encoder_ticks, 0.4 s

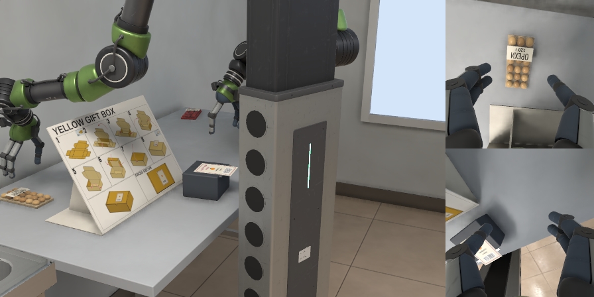R joints 4 -31 117 41 -83 79, 290 -161 160, 14 0 -99, 0 -100 0, 93, tips 0 -56 145, 12 55 147, -12 55 146. L joints 33 11 69 42 -81 68, 517 414 108, 17 7 -98, 39 -92 0, 93, tips 0 56 146, 12 -54 147, -12 -54 146. Torso joints 822. Base. Camera -926 973 632, 70 -64 -31, -68 -73 0
2094,1696,3379,2515,1099,2952,93,0,-56,145,12,55,147,-12,55,146,2426,2177,2831,2525,1126,2827,93,0,56,146,12,-54,147,-12,-54,146,822,0,0,2048

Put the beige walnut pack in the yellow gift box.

2094,1697,3379,2515,1098,2952,94,0,-56,145,12,55,147,-12,55,146,2425,2194,2769,2530,1156,2794,82,0,51,146,12,-49,147,-12,-48,146,822,0,0,2048
